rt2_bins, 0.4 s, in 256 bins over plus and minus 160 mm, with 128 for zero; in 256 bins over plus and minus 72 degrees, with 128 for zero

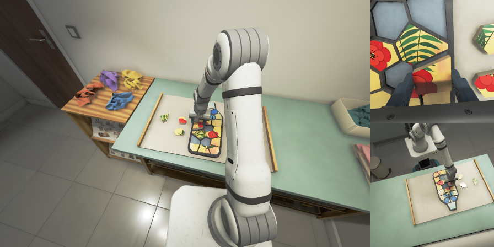R 534 124 56, 1 0 -100, 11 99 0, 57. Base. Camera -2 157 739, 62 5 -79, 9 -100 0

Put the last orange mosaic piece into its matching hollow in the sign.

0 128 127 117 128 128 128 163 128 128 128
